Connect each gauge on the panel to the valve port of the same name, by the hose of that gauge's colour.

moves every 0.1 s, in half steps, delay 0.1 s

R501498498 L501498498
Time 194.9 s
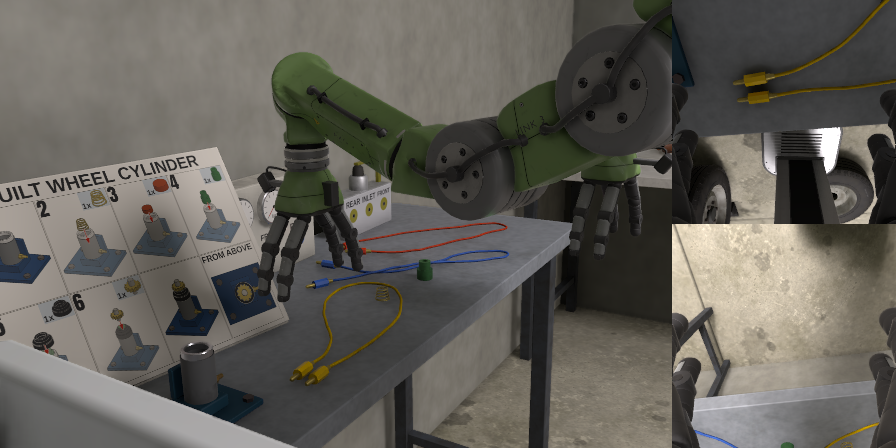C515 R603579510500600500434500425126t518426647i518574647m482574647r482426647e643543449 L490579480500600500567500575126t518574647i518426647m482426647r482574647e538533422

hold
Re497508501
hold
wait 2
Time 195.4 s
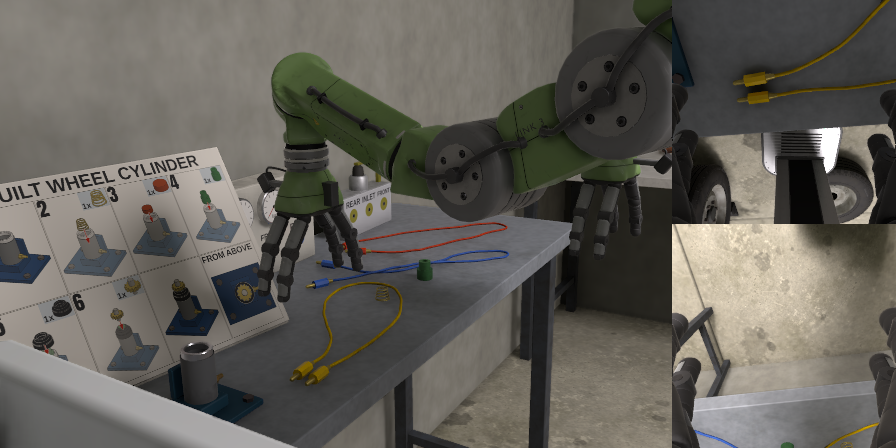C515 R603579510500600500434500425126t518426647i518574647m482574647r482426647e643544449 L490579480500600500566500575126t518574647i518426647m482426647r482574647e538533422

hold
hold
B504495505
B510487515
B517478526
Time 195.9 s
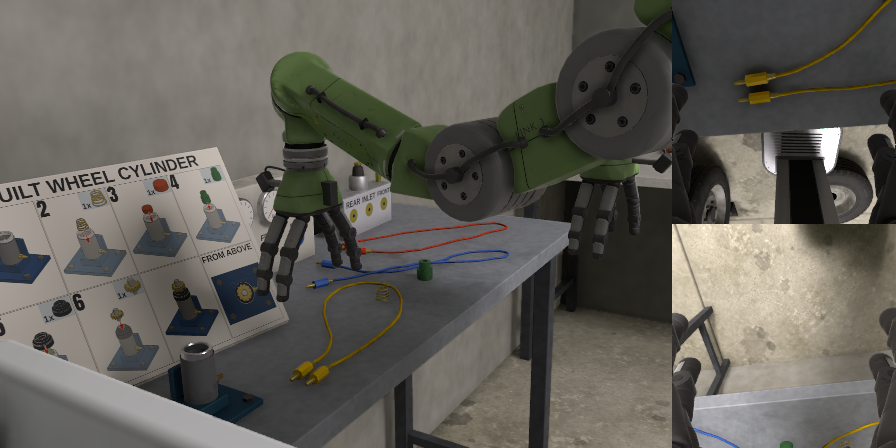C515 R602579511500600500434500425126t518426647i518574647m482574647r482426647e642543450 L489579480500600500566500575126t518574647i518426647m482426647r482574647e538533423

B524469535
L503502509 B530462543
B535456550
B539453555
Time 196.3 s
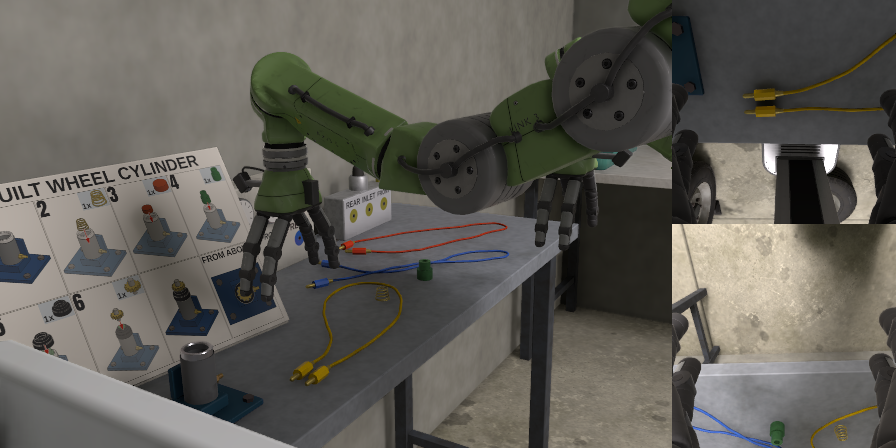C515 R590579526500600500443500418126t518426647i518574647m482574647r482426647e638543468 L482579482500600500557500582126t518574647i518426647m482426647r482574647e537533430

R501500498 B542450559
B542450560
B541450559
B539453556
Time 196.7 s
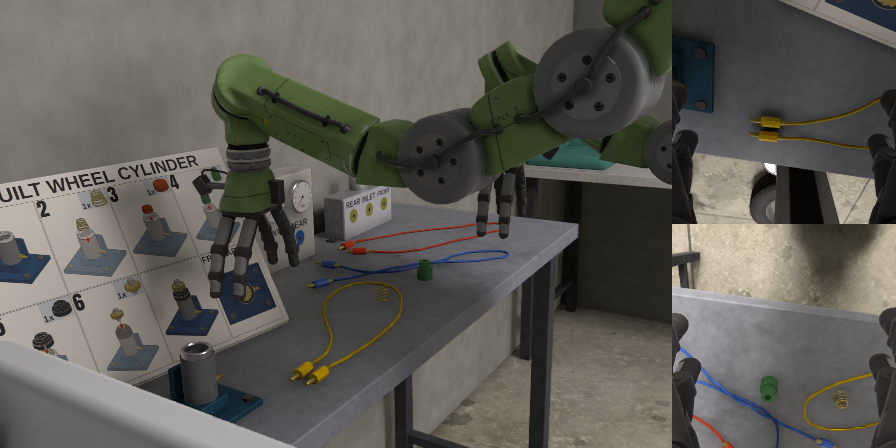C515 R568579546500600500459500409126t518426647i518574647m482574647r482426647e625543496 L469579484500600500541500591126t518574647i518426647m482426647r482574647e533533441

B536456551
B531462544
B525468537
B518476528
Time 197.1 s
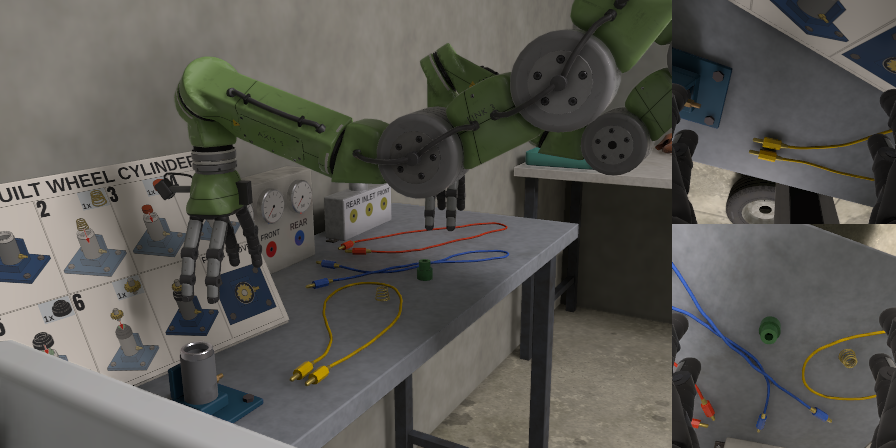C515 R546580560500600500473500404126t518426647i518574647m482574647r482426647e610543520 L458579484500600500527500596126t518574647i518426647m482426647r482574647e527533451

B511485517
B504494507
hold
hold
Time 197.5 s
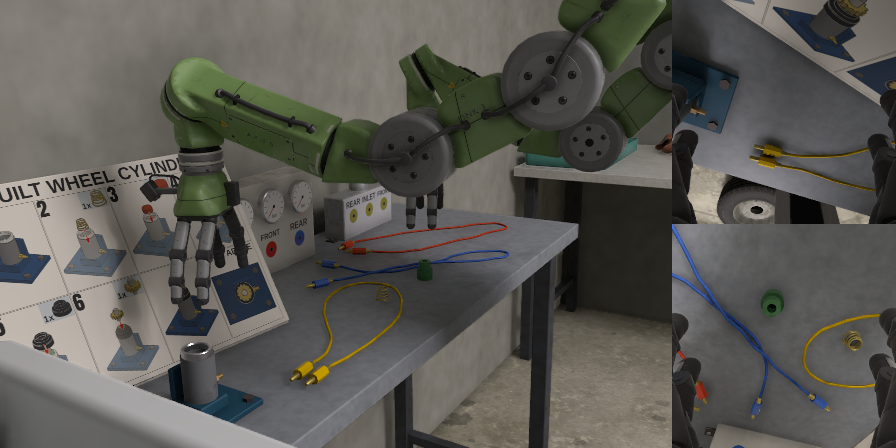C515 R540579563500600500477500403126t518426647i518574647m482574647r482426647e604543528 L455579483500600500523500597126t518574647i518426647m482426647r482574647e525533454

hold
hold
hold
R496500511500496500500t500505500i500495500m500495500r500505500 L502496494
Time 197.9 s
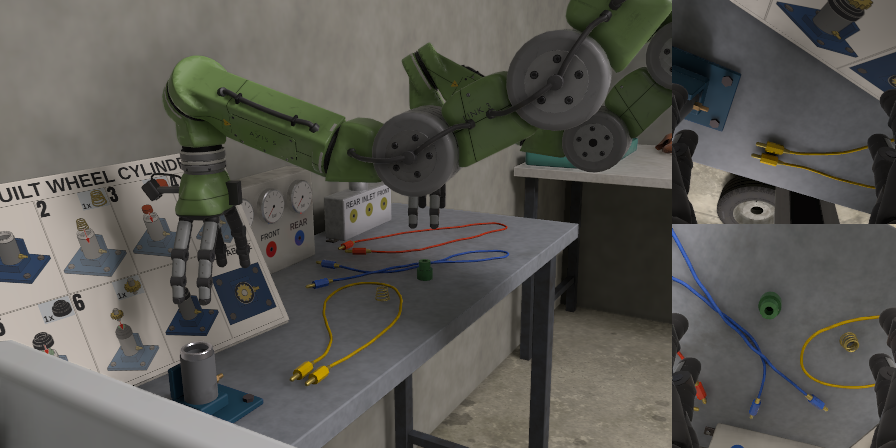C515 R541579562500600500477500403126t518426647i518574647m482574647r482426647e604543528 L455579482500600500523500597126t518574647i518426647m482426647r482574647e525533454

R492500520502492501500t500511500i500489500m500489500r500511500 L508490482500498500500
R484500539503486499500t500511500i500489500m500489500r500511500e471486518 L511482464500494500500e502504494
R474500557504478499500t500510499i500489499m500489499r500511499 L512478447500492500500
R465502573504472499500t500507500i500489500m500489500r500511500 L511478426500490500500
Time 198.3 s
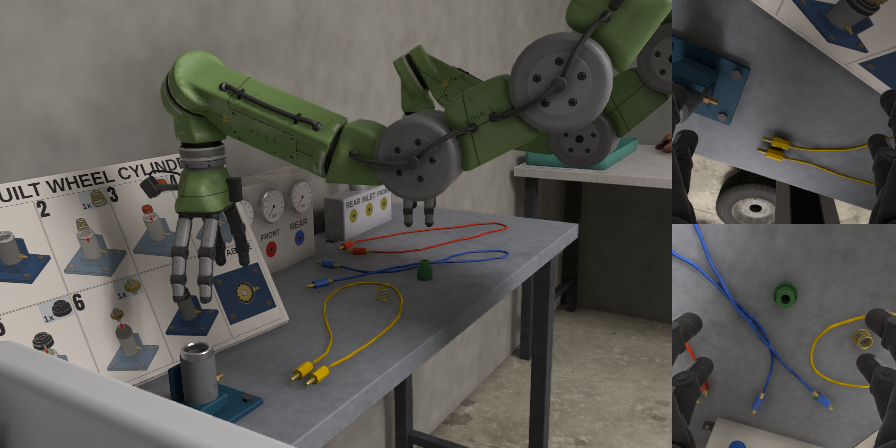C515 R537580569501600501485501401109t518437647i518563647m482563647r482437647e601542530 L456576477500600500520500598126t518574647i518426647m482426647r482574647e526534452

R459506584506468500500t500505500i500489500m500489500r500511500 L511480411500490500500
R457506589508468500500t500505500i500488500m500488500r500512500 L511484405500490500500
R458508587508468500500t500506500i500489500m500489500r500511500 L512488403501490498500
R458510587506468502500t500508500i500489500m500489500r500511500 L510492401499488497500
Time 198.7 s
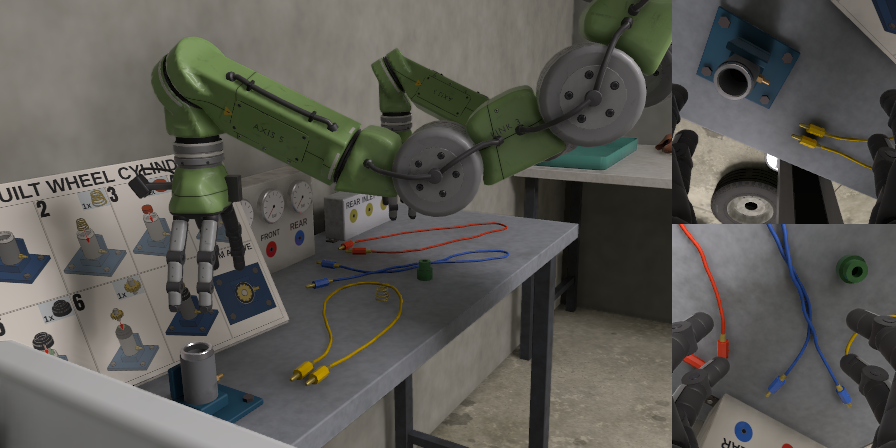C515 R528581587501600504508504400088t518445647i518549647m482549647r482451647e589541539 L458573459499600501513500599126t518574647i518426647m482426647r482574647e530536444

R458512587506466502500t500508500i500488500m500488500r500512500 L508494400498488499500
R458514587508466502500t500509500i500488500m500488500r500512500 L510496402498490499500
R456518587508468502500t500509500i500488500m500488500r500512500 L510496402498490499500
R457526585507468504500t500509500i500488500m500488500r500512500 L508498402500490500500
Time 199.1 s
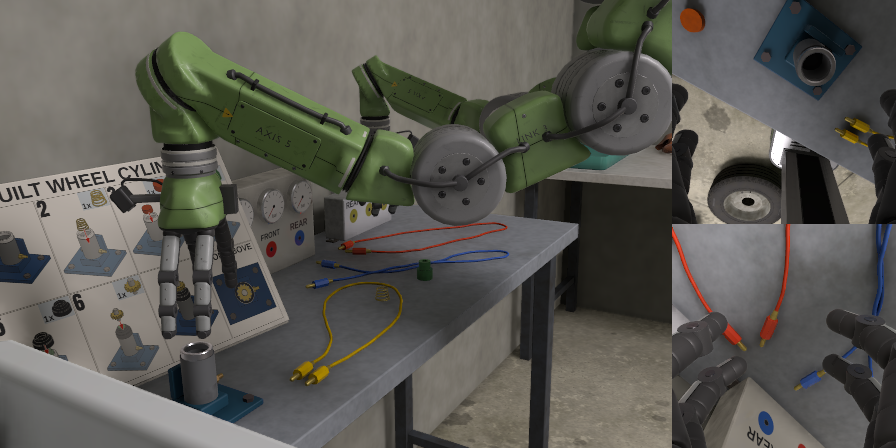C515 R519585606500600508532507406064t518455647i518535647m482535647r482465647e578538551 L460572437500600500505500600126t518574647i518426647m482426647r482574647e532537434

R460532580507468504500t500510500i500489500m500489500r500511500 L507498404500490500500
R469536564507470504500t500512500i500494500m500494500r500506500 L507498418498490499500
R477534545507474504500t500512500i500496500m500496500r500504500 L508498435498492499500
R488528526505482504500t500505500 L506498456500494500500
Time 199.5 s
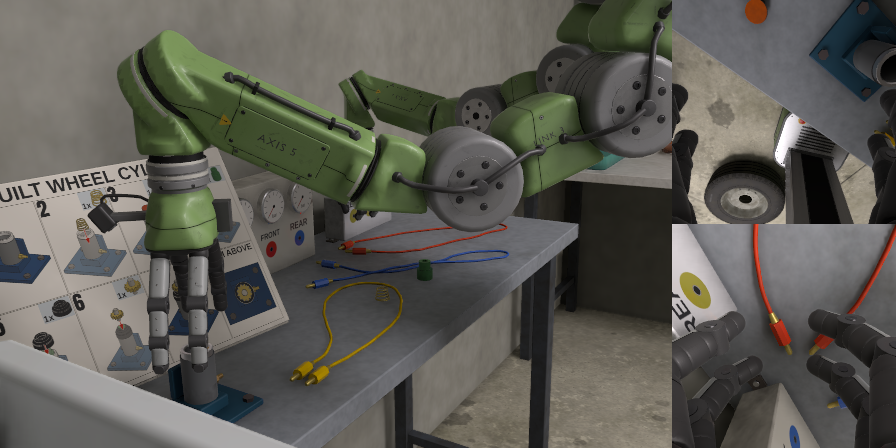C515 R510592622496599510553511416040t518468647i518524647m482525647r482475647e569535561 L461572418500600500497500600126t518574647i518426647m482426647r482574647e534536426

R496518513505488504500t500505498i500489497m500489497r500511497 L505498472500496500500
R501510504t500503500i500499500m500499500r500501500
Rt500503499i500497499m500497499r500503499 L503498497
R501500498500500500500t500508498i500492497m500492497r500508497 Le507458504
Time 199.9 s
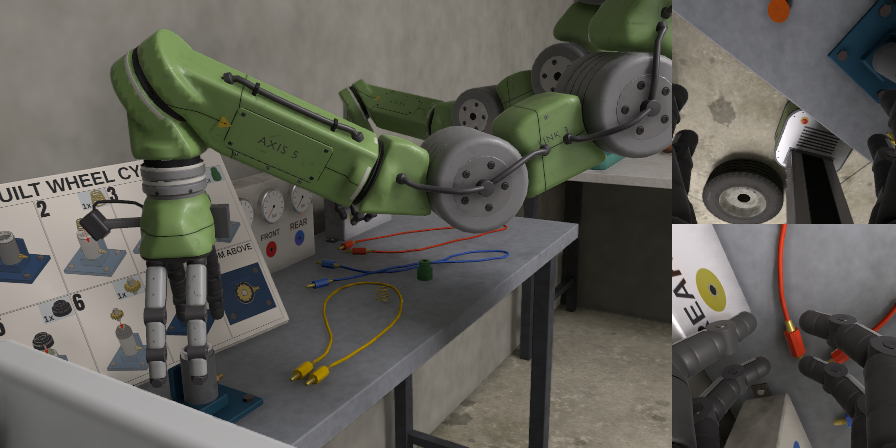C515 R509596625494599512559514420028t518475646i518519646m482519646r482481646e568536563 L462572413500600500495500600126t518574647i518426647m482426647r482574647e534536423

R501498498t500502501i500503501m500503501r500497501
Rt500500501
L503498499
R505498497 L503498497
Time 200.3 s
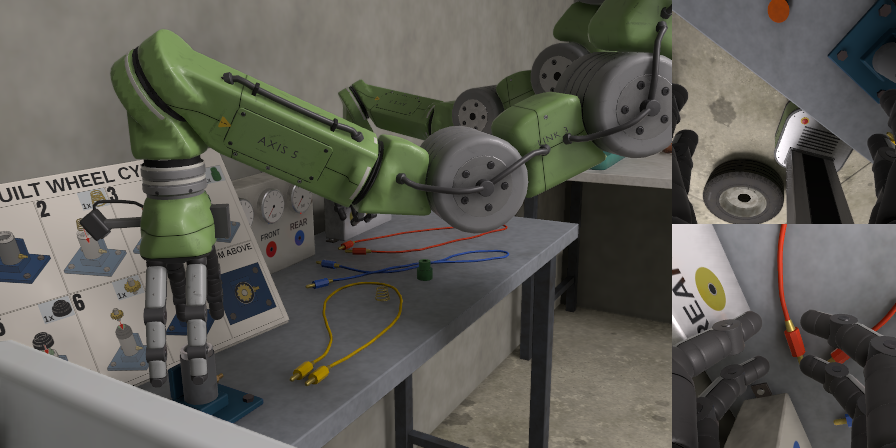C515 R509596625494599512559513420027t518477646i518521646m482521646r482479646e568536563 L462572414500600500495500600126t518574647i518426647m482426647r482574647e534536423

R505496497 L506496495
hold
hold
hold
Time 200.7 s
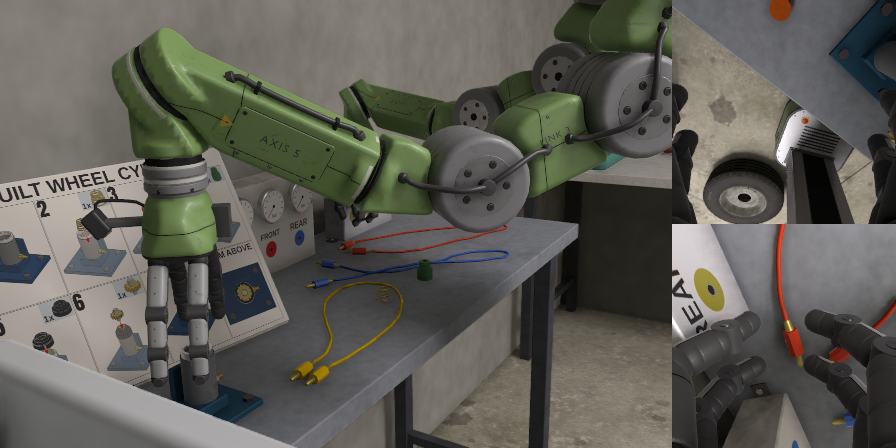C515 R509596624494599512559514420029t518477646i518522647m482522647r482478647e569536563 L462571413500600500495500600126t518574647i518426647m482426647r482574647e534536423

R501518496t500502500i500497500m500497500r500503500
R502538494i500495499m500495499r500505499
R501550496t500507498i500488496m500488496r500512496
R501552498t500503500i500496500m500496500r500504500
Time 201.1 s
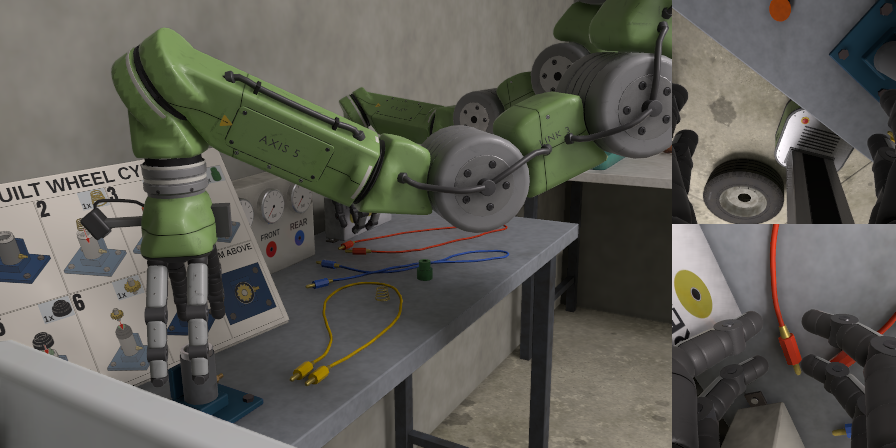C515 R509600624494599513558514420023t518480646i518519646m482519646r482481646e569537563 L462571413500600500495500600126t518574647i518426647m482426647r482574647e534535423

R500550500t500504501i500497501m500497501r500503501
R499528502500500500500t500502501i500499502m500499502r500501502
R502512501t500504501i500496501m500496501r500504501
Rt500505500i500495500m500499500r500499500
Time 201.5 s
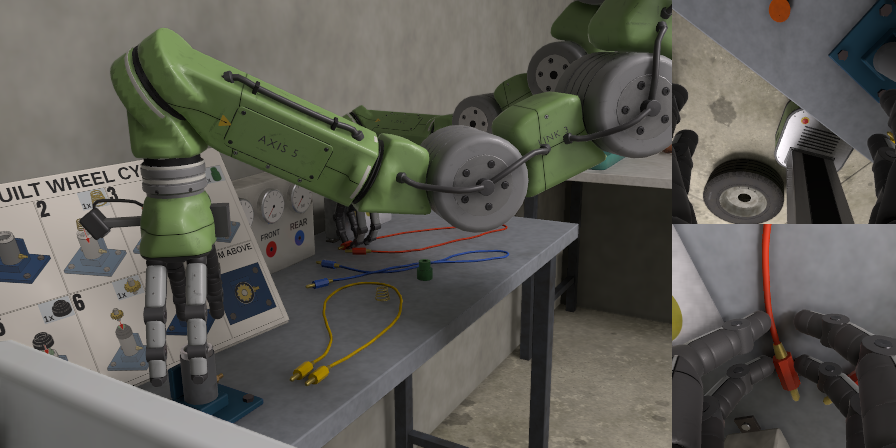C515 R509609624494599513558514420013t518485647i518514647m482515647r482485647e568539563 L462571413500600500495500600126t518574647i518426647m482426647r482574647e534535423

Rt500505500i500494500r500500499
Rt500506499i500494499m500500499r500500499
Rt500506500i500494500m500501500
Rt500505500i500495500
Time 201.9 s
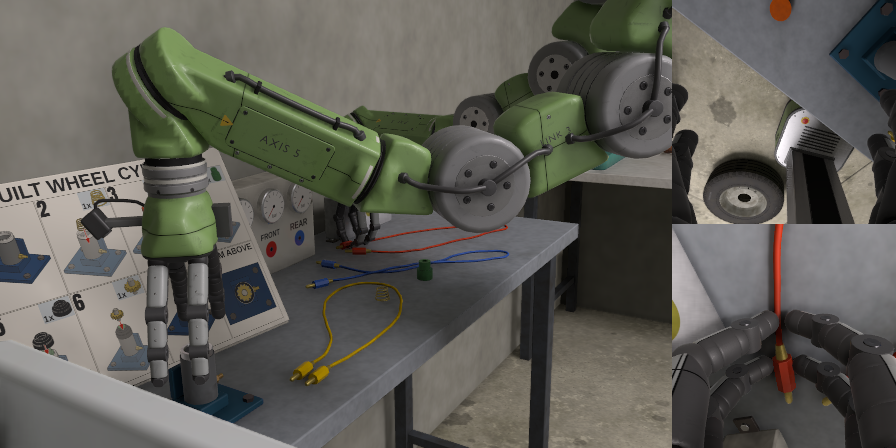C515 R509609624494599513558514420001t518490646i518508647m482514646r482484647e569539563 L462571413500600500495500600126t518574647i518426647m482426647r482574647e534535423

Rt500505500i500495500
Rt500506499i500494499
Rt500506499i500494499
Rt500504499i500496499m500499500r500502500
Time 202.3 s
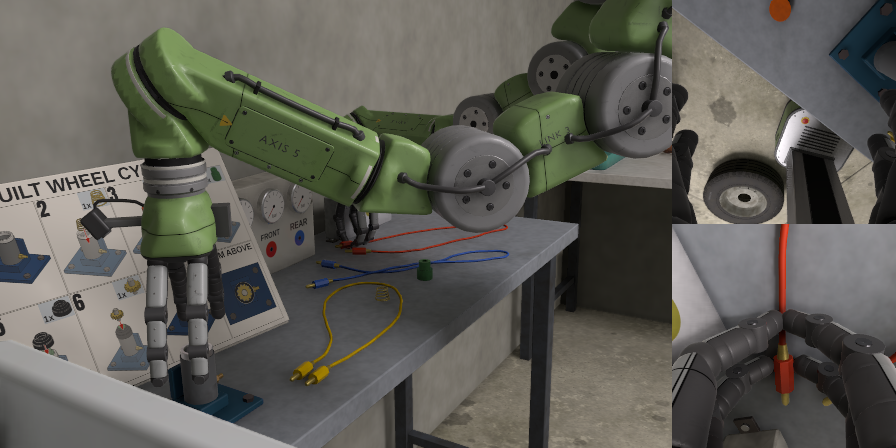C515 R509609624494599513558514420000t518494648i518506648m482514646r482484647e569539563 L462571413500600500495500600126t518574647i518426647m482426647r482574647e534535423

Rt500512494i500482491m500485494r500516494
Rt500521488i500470481m500473486r500528486
Rt500527483i500463473m500466480r500535480
R503498499t500526484
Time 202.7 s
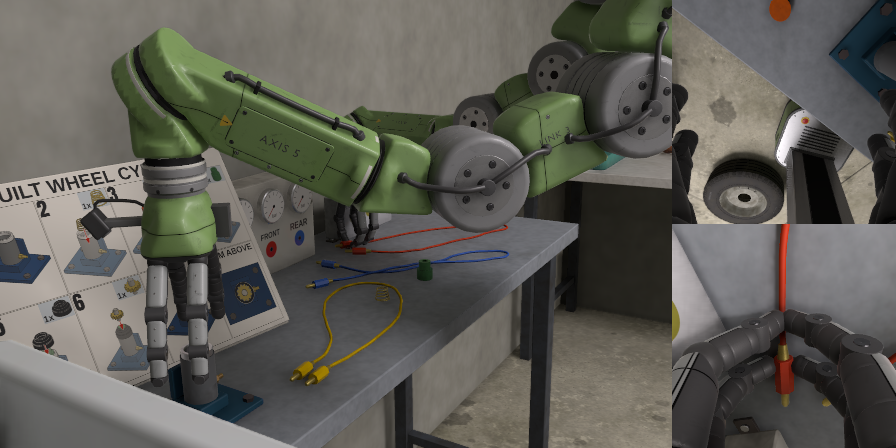C515 R509609624494599513558514420000t518495647i518505648m482512646r482486646e569539563 L462571413500600500495500600126t518574647i518426647m482426647r482574647e534535423

R503488499
R503474499
R506454502502508501500i500463474
R510432507504516501500
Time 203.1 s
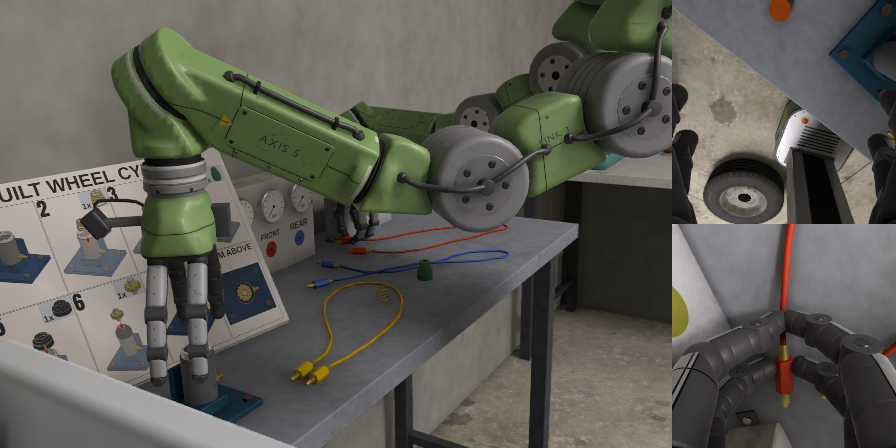C515 R509606624494599513558514420000t518496647i518505648m482512645r482487646e569539562 L462571413500600500495500600126t518574647i518426647m482426647r482574647e534535423

R528414519506530502500
R546408535506546502500
R564426551508558500500
R576450566511564499500
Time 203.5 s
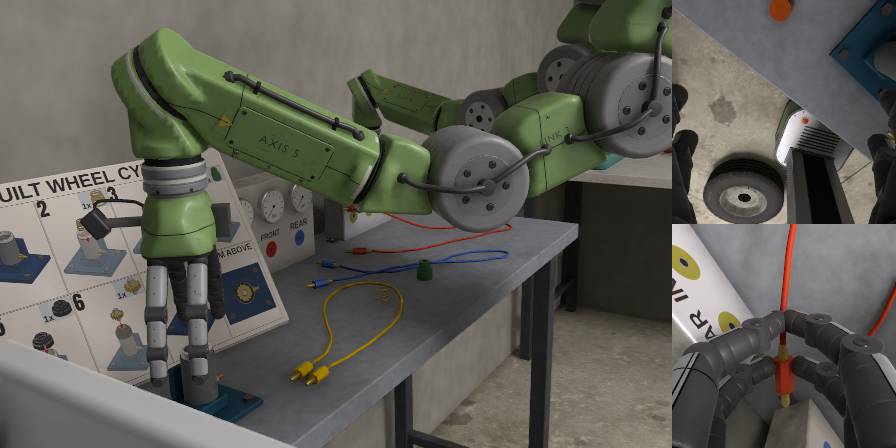C515 R516588630496598519534519408000t518496647i518505648m482512645r482487646e571537562 L462571413500600500495500600126t518574647i518426647m482426647r482574647e534535423

R584480574511568497500
R582498578512570495500
R579520575511568493500
R573536569511566493500
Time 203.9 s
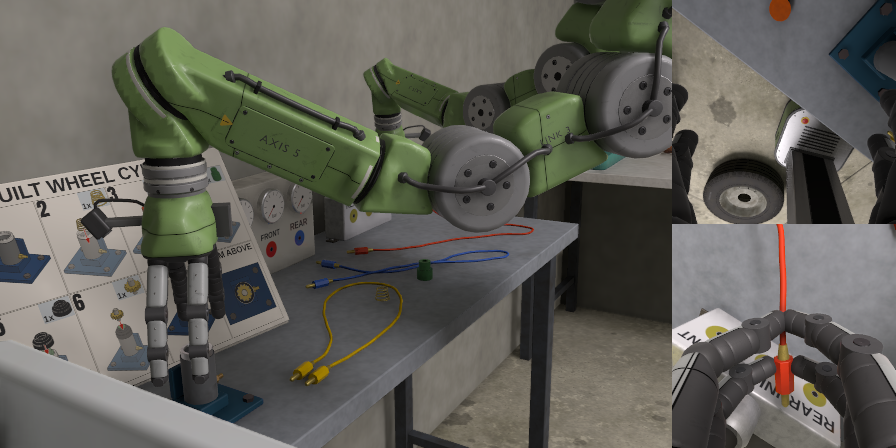C515 R534585646510596525486527405000t518496647i518505648m482512645r482487646e574535568 L462571413500600500495500600126t518574647i518426647m482426647r482574647e534535423

R551550550511560493500
R529554528508552494500
R513544511506536495500
R504528499503522497500
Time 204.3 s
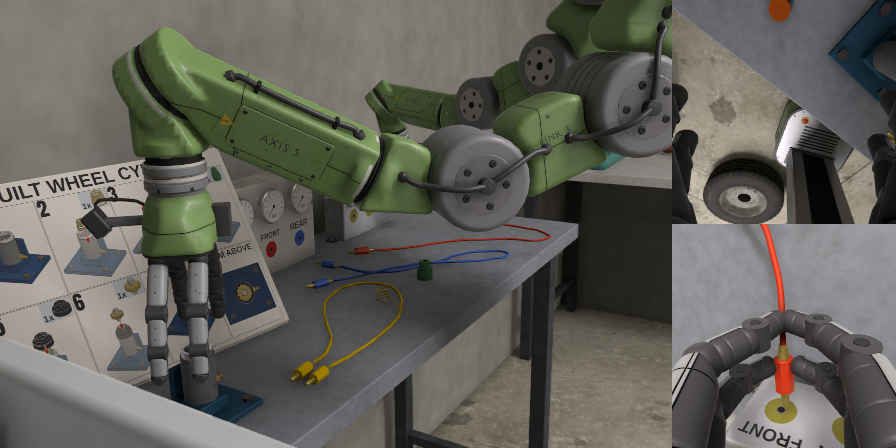C515 R544596656525594523450533420000t518496647i518505648m482512645r482487646e572532577 L462571413500600500495500600126t518574647i518426647m482426647r482574647e534535423

R501512496503510499500
hold
hold
hold
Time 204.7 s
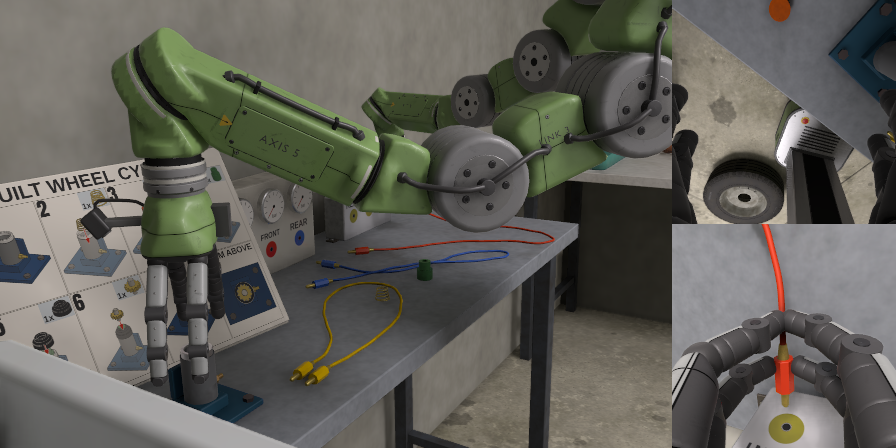C515 R544599656528593522445535424000t518496647i518505648m482512645r482487646e570531578 L462571413500600500495500600126t518574647i518426647m482426647r482574647e534535423

hold
R497498501499498502500
R492500506
R486498510501498503500
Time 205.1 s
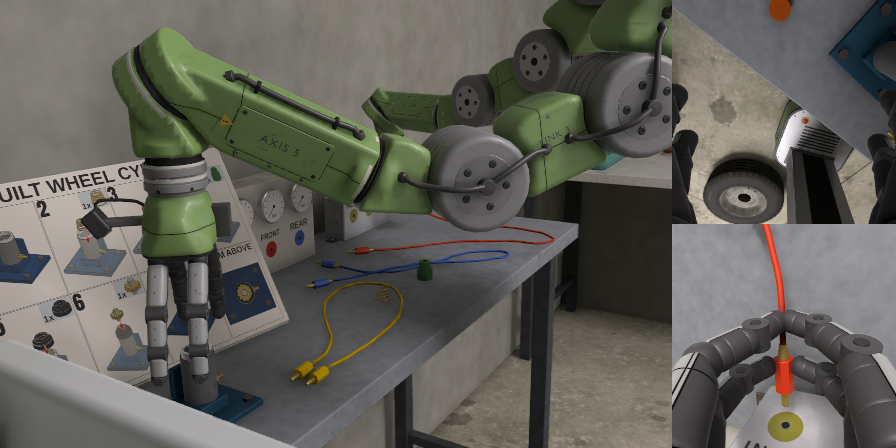C515 R543599656527594522445534424000t518496647i518505648m482512645r482487646e570531579 L462571413500600500495500600126t518574647i518426647m482426647r482574647e534535423

R484498510
R484498510
R487498508500500500500
R487496508
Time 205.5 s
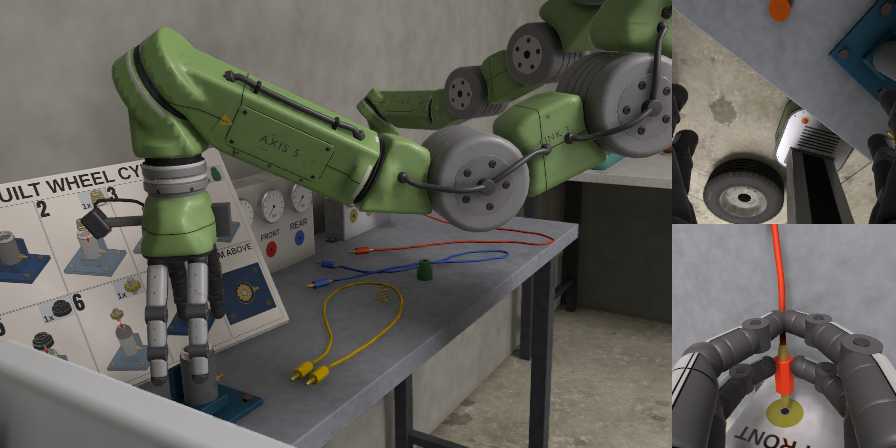C515 R540599659526594523445534424000t518496647i518505648m482512645r482487646e568528582 L462571413500600500495500600126t518574647i518426647m482426647r482574647e534535423

R487494507
R490494505501500503500
R490496505503498505500
R487494508505498506500
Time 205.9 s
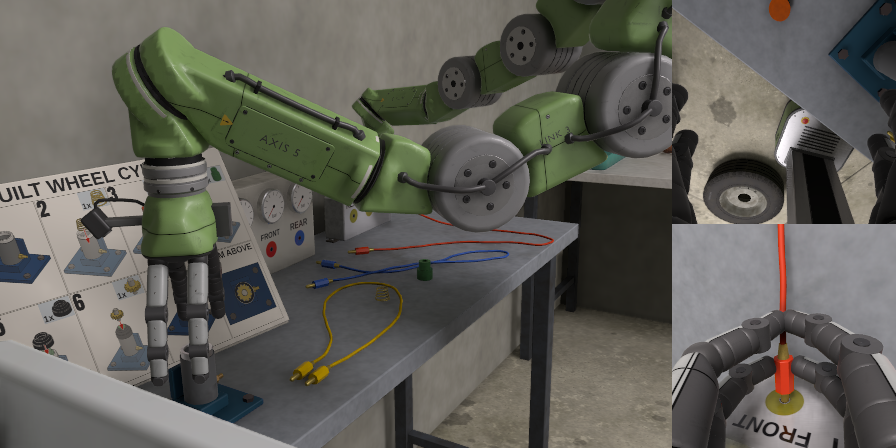C515 R537599661526594523445534424000t518496647i518505648m482512645r482487646e565523585 L462571413500600500495500600126t518574647i518426647m482426647r482574647e534535423

R487494508505498506500
R484494510
R481492513503496503500
R476490516
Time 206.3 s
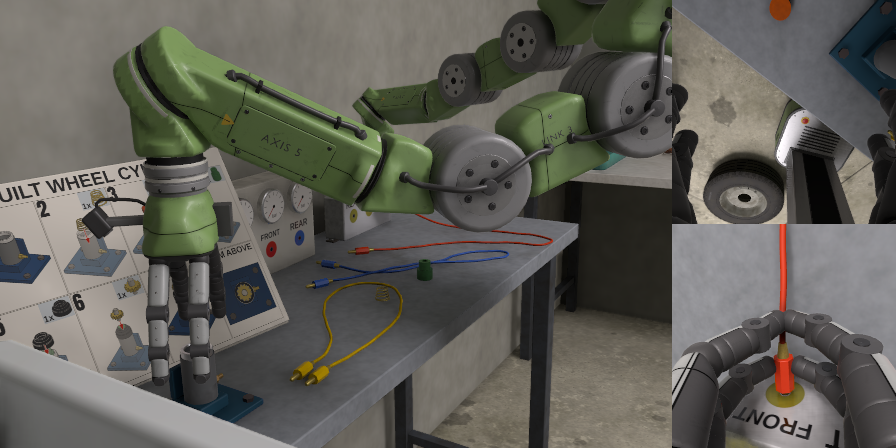C515 R536599662523594524445534424000t519496647i518505648m482512645r482487646e565522585 L462571413500600500495500600126t518574647i518426647m482426647r482574647e534535423

R478492516503498503500
hold
Rt500524485m500468481r500533481
R489494509t500515490i500475483m500477488r500524487
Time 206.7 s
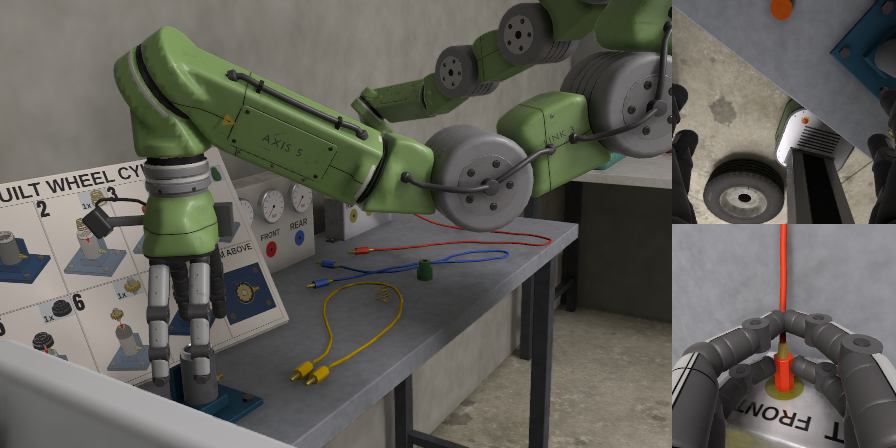C515 R535599662523594525445534424000t519496647i518505648m482512645r482487646e563519587 L463571413500600500495500600126t518574647i518426647m482426647r482574647e534535423

R496496505t500496497i500498495m500496497r500506497
R500496500t500485500i500516499m500509501r500492501
R503496499t500482501i500519500m500512501r500490501
Ri500519502m500513502r500490501
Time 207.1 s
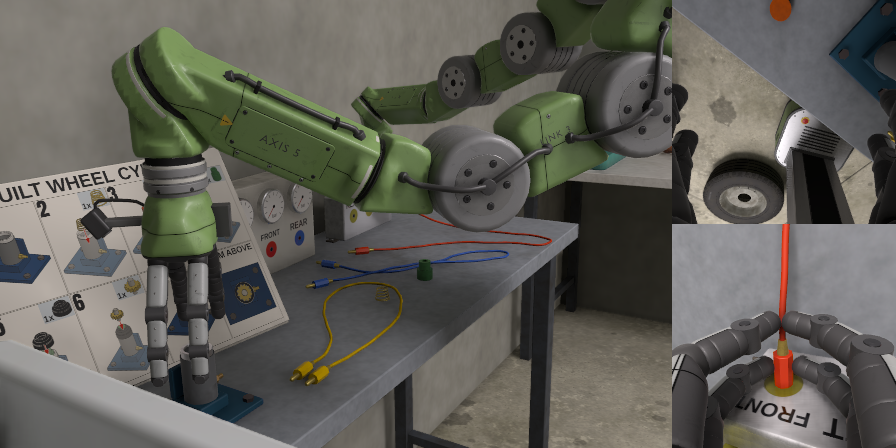C515 R534598662522594526446534423007t519487646i518511645m482515645r482483646e565523585 L462571413500600500495500600126t518574647i518426647m482426647r482574647e534535423

R508496496i500509501m500506501r500494500
Rt500499500i500502500r500499500
Rm500499500 L505498497500500500500
hold
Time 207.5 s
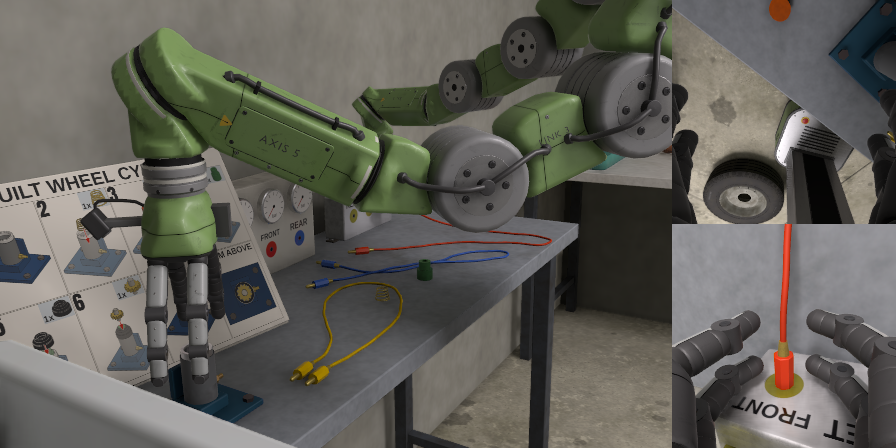C515 R535598662521594526445534423030t519477647i518523647m482524647r482476647e566525584 L462571413500600500495500600126t518574647i518426647m482426647r482574647e534536423

hold
R501488496
R503472490 L501498498
R502450473
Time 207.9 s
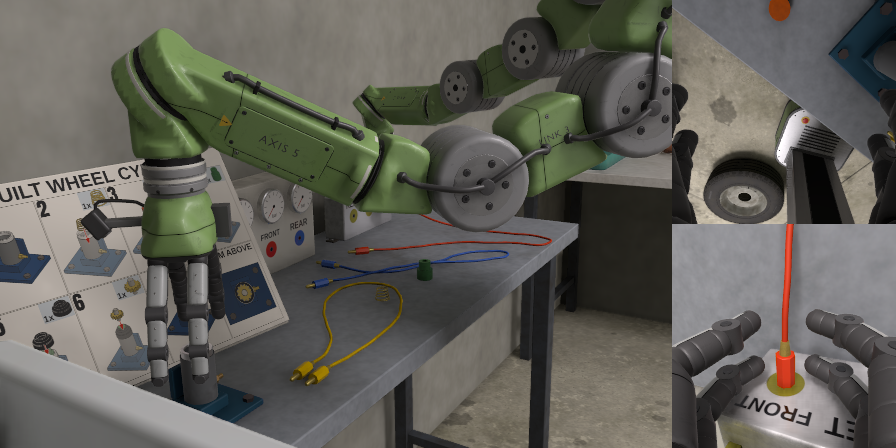C515 R535597662521594526446534423030t519477647i518523647m482523647r482477647e566525583 L462571413500600500495500600126t518574647i518426647m482426647r482574647e534535423

R496434453497500501500
R483436428494500505500
R468446408492500506500
R458462399490500505500
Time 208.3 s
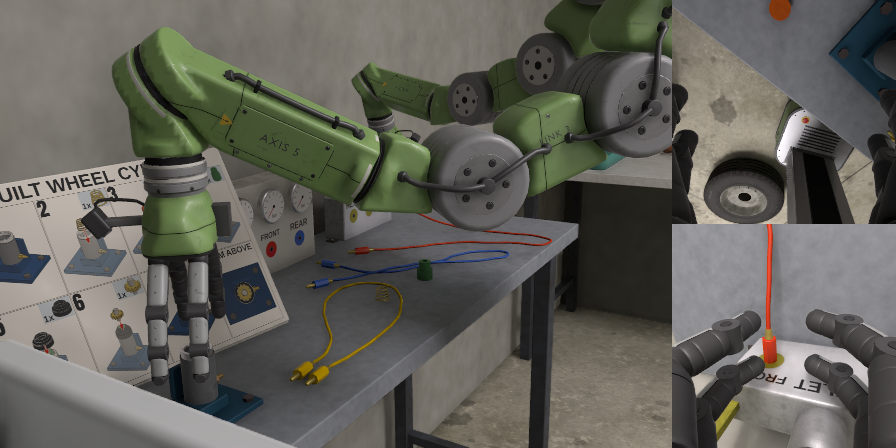C515 R532584650519595524445531422030t519477647i518523647m482523647r482477647e568530576 L462571413500600500495500600126t518574647i518426647m482426647r482574647e534535423

R453476395488500505500
R449488394487500507500
R449494394487500507500e490500457 Le498502499
R449500394487500507500
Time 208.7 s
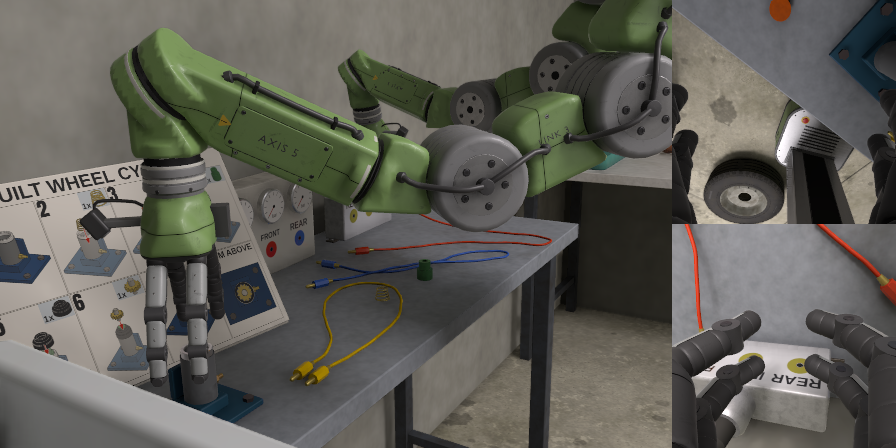C515 R521580628514597518444522420030t519477647i518523647m482523647r482477647e568533565 L462571413500600500495500600126t518574647i518426647m482426647r482574647e534535423

R449504394487498507500
R451512395487498507500
R451520396487500508500
R451532401487500508500
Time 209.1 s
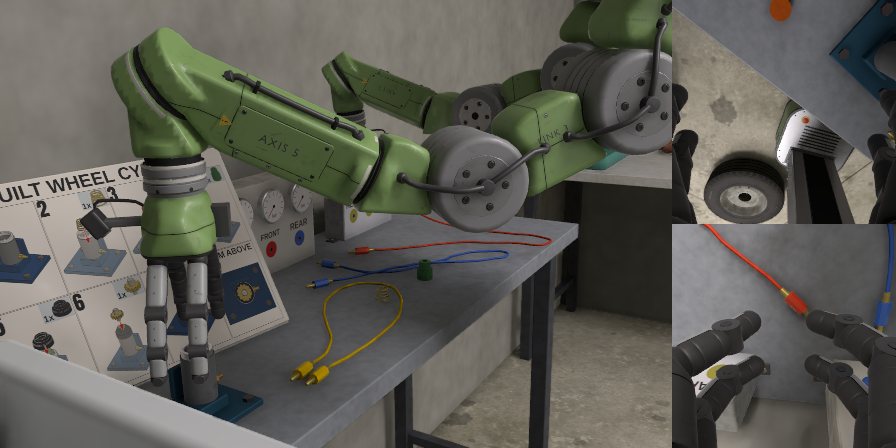C515 R510582605509599510444513418030t519477647i518523647m482523647r482477647e567535556 L462571413500600500495500600126t518574647i518426647m482426647r482574647e534536423

R456544407487498507500
R466548427489498507500
R478548451489500507500
R490538472492500506500
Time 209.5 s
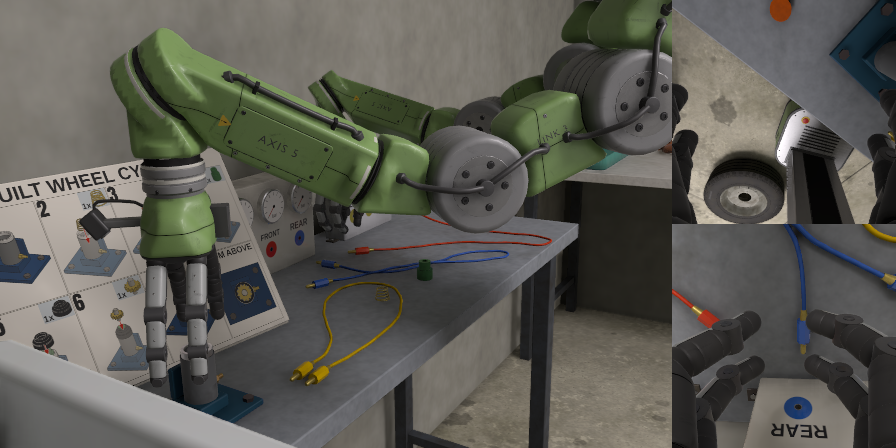C515 R501591587504600502444504417030t519477647i518523647m482523647r482477647e566540549 L462571413500600500495500600126t518574647i518426647m482426647r482574647e534536423

R496524486
R502512494
R503502499
hold
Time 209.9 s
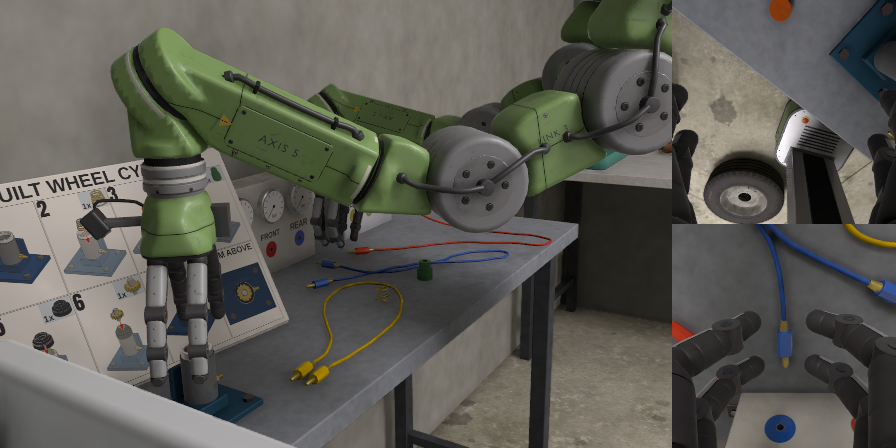C515 R500596584502600499444501417030t519477647i518523647m482523647r482477647e566542548 L462571413500600500495500600126t518574647i518426647m482426647r482574647e534536423

hold
R502516501t500501500i500499500m500499500r500502500
R501536503t500505499i500492498m500492498r500508498
R501550503499498502500t500502500i500498500m500497500r500502500
R502552501t500503499i500496499m500495499r500505499
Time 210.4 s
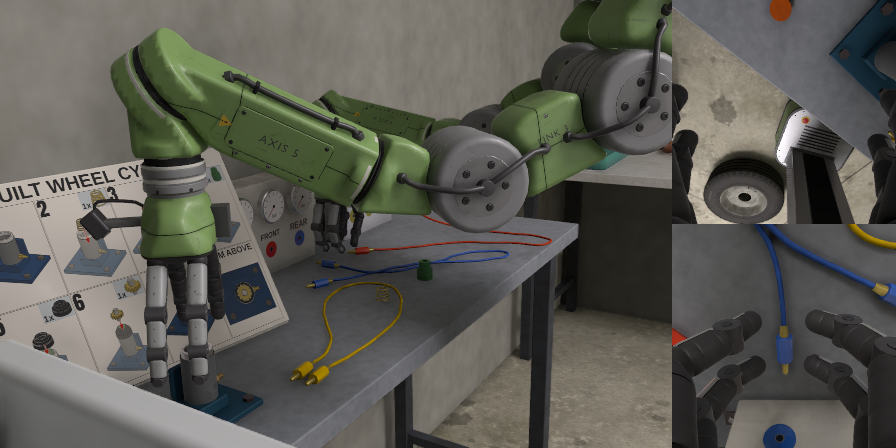C515 R500600584503600499444501417027t519479646i518521646m482521647r482479647e566543548 L462571413500600500495500600126t518574647i518426647m482426647r482574647e534536423

R504542501499498502500t500510496i500486495m500486495r500514495
R502524501t500504501i500497501m500496501r500504501
R503510499i500499502m500498502r500502502
Rt500500502i500501503m500505502r500495502
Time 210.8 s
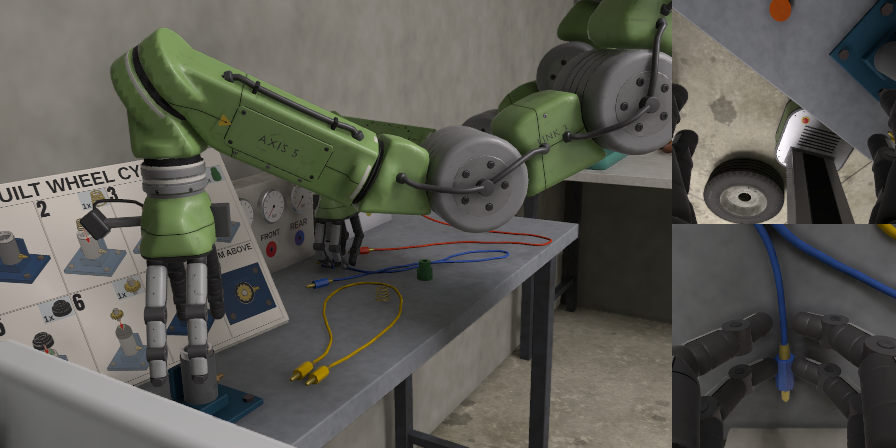C515 R499609584502600498445499416008t519487644i518511644m482513644r482487644e567545548 L462571413500600500495500600126t518574647i518426647m482426647r482574647e534536423

Rt500504500i500497501
Rt500505500i500495500
Rt500505500i500495500
R502498501t500505500i500495500
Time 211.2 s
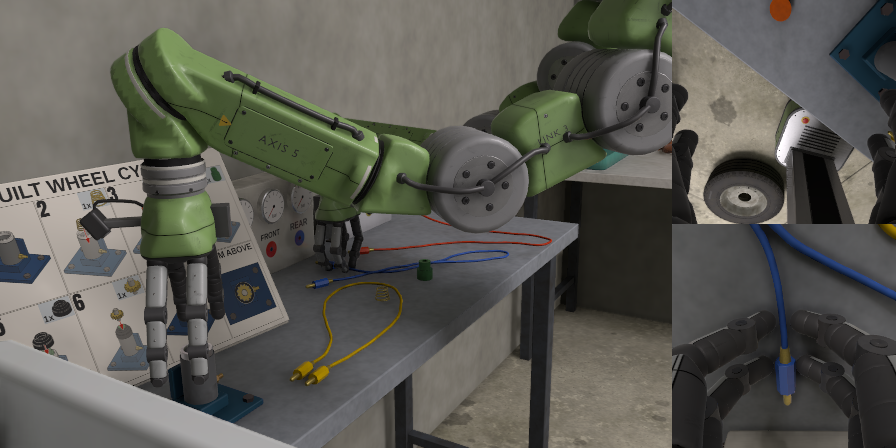C515 R500610584501600498445500416007t519488646i518512647m482517646r482484646e567545548 L462571413500600500495500600126t518574647i518426647m482426647r482574647e534536423

Rt500505500i500495500
Rt500505500i500494500
Rt500506499i500493499
Rt500507499i500492499
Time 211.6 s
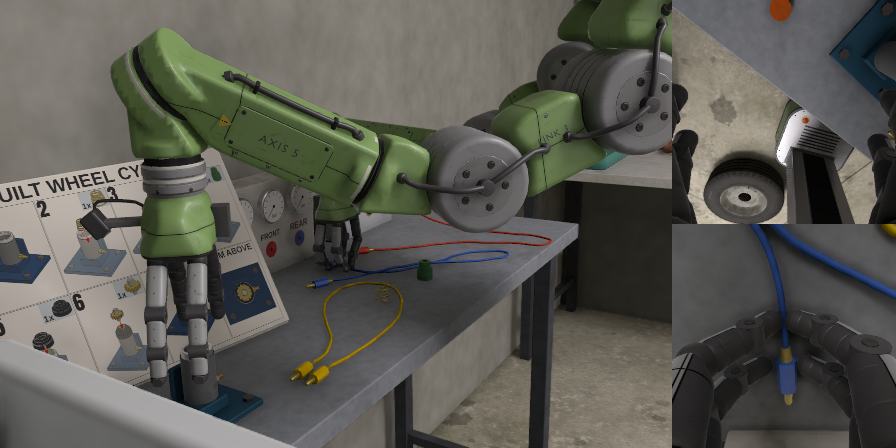C515 R500609584501600499445499416001t519492648i518509648m482517646r482483646e567545548 L462571413500600500495500600126t518574647i518426647m482426647r482574647e534536423

Rt500509496i500488495m500492498r500508498
Rt500518490i500475486m500478491r500522491
Rt500527483i500463475m500467483r500533483
Rt500529483i500461474m500468482r500531482
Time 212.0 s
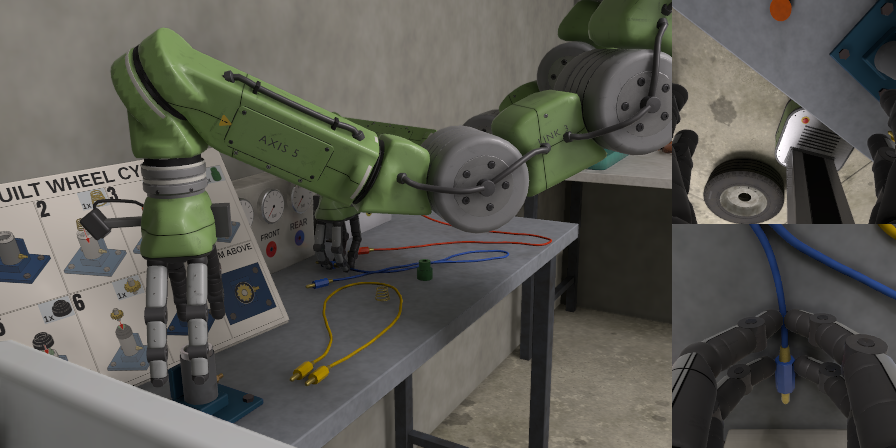C515 R500609584501600498445499416000t519492648i518508648m482514645r482487645e567545548 L462571413500600500495500600126t518574647i518426647m482426647r482574647e534536423

hold
hold
hold
R502490501
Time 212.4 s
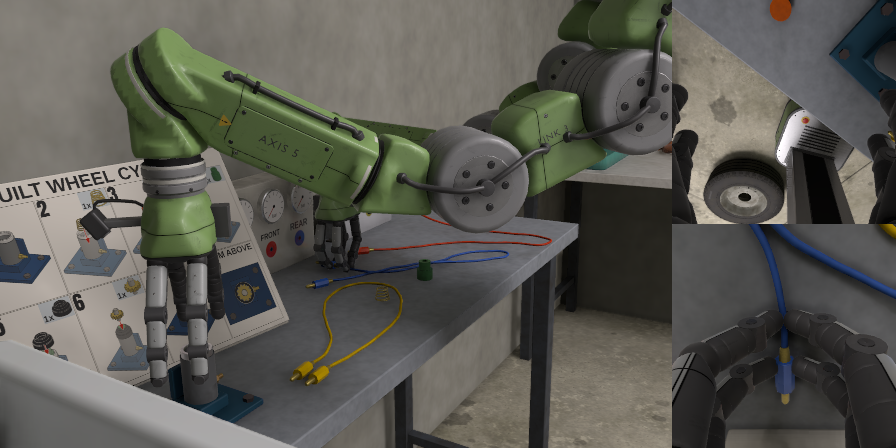C515 R500609584501600499445500416000t519492648i518508648m482512645r482488645e567545548 L462571413500600500495500600126t518574647i518426647m482426647r482574647e534536423

R505478504
R510458514
R519444527
R537444556501500498500
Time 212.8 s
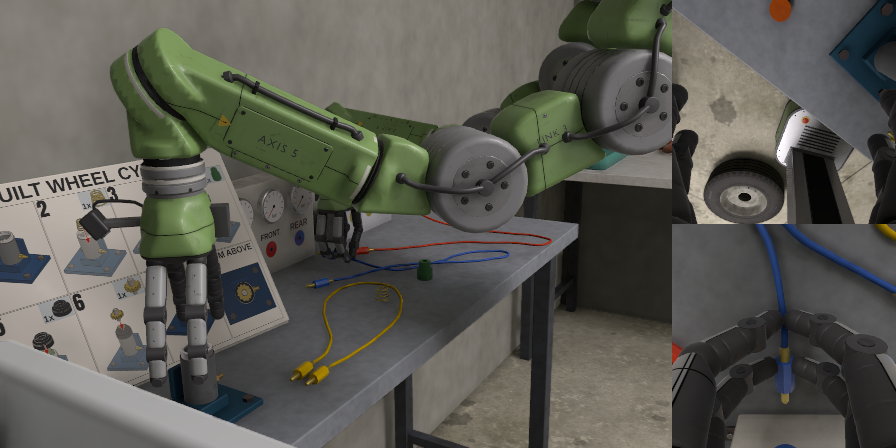C515 R501603586501600499445500416000t519492648i518508648m482512645r482488645e567545548 L462571413500600500495500600126t518574647i518426647m482426647r482574647e534536423

R554454582501502498500
R562472597503502499500
R564490602503502499500
R564500602503502497500
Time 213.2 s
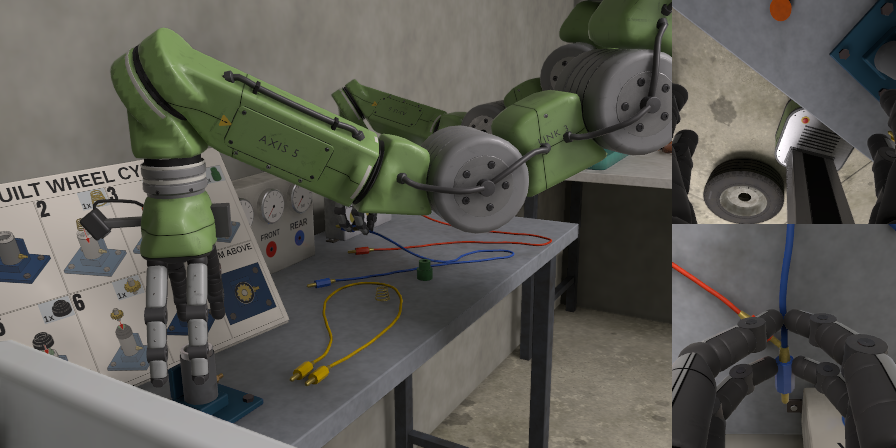C515 R512595604502600500444501417000t519492648i518508648m482512645r482488645e570542555 L462571413500600500495500600126t518574647i518426647m482426647r482574647e534536423

R561504599
R551508585503502499500
R538510566
R523510541503500499500
